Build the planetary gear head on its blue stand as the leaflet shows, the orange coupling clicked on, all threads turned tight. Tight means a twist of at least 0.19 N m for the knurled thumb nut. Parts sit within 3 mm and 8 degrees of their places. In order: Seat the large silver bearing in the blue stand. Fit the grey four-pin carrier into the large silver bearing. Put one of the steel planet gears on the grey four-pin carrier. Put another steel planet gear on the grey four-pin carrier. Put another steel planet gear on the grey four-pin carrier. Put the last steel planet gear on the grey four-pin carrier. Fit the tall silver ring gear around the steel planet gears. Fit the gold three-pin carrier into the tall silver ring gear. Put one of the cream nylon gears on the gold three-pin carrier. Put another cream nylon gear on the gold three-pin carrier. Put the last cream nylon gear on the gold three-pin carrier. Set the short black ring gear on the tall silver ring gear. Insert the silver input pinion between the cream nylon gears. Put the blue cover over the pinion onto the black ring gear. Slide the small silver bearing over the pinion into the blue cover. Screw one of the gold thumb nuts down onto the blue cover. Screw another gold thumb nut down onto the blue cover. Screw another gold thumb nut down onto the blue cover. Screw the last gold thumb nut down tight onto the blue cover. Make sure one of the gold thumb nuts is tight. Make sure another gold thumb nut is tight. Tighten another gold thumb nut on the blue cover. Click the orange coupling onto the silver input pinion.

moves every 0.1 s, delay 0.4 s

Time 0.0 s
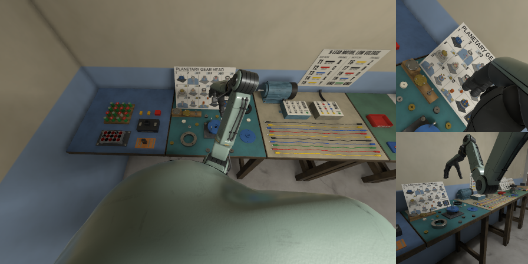C560 R529642375500600500467500594115t519487648i527625649m505626650r484626645e522650297

hold
Rm500498500
Ri497500500m500477498r500488501
Ri495500500m501448482r500451492
Ri493500499m502436455r502430465
Rm502454450r503441438
Rm502480465r504473445
Rm501496486
Rm500498492r500500491
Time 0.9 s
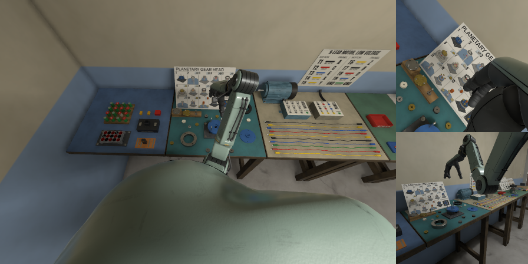C560 R529642375500600500467500594098t519487648i523624649m506585640r483591643e522650297

Ri500501500m500500494
R503503502500501500500t500503501i500497500
R507508504500502499500t500507501i500494500
R515516509500504498500t500510501i500491500
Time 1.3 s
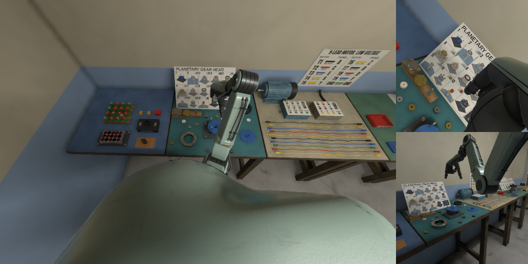C560 R529642375500600500467500594080t520487647i520621650m508553594r487548580e522650297

R524525514501507497500t500511500i500490500
R529532517501508497500t500510500i500490500
R531534519502509496500t500510500i500490498
R532535519502509496500t500510500i500490492
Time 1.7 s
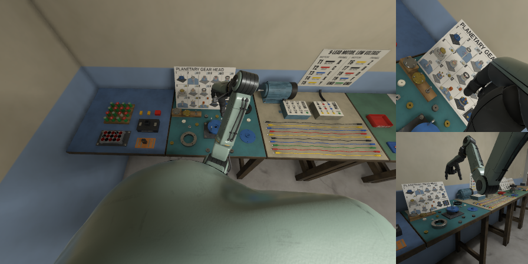C560 R531644376501600500469501595073t520492649i520615650m508553590r487548580e522650297

R531535518502509496500t500510495i501490486
R531535518502509496500t501511488i502491483
R531536519502509495500t501510484i502491488
R531536519502509495500t501507487i501496495
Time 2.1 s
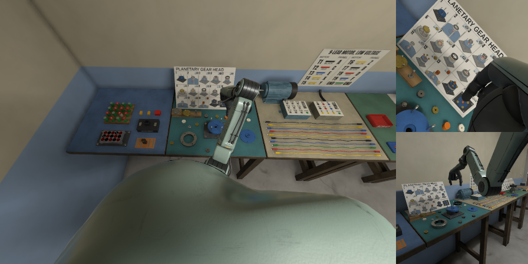C560 R546660385506600500483501599050t520507649i520600647m508553590r487548580e523652293

R531536519502509496500t501505491i500497499
R530536519502509496500t501505495i500499500
R530537518502508495500t500502500i501497499
R529537518502508495500t500507500i501491497m500500497r500500497
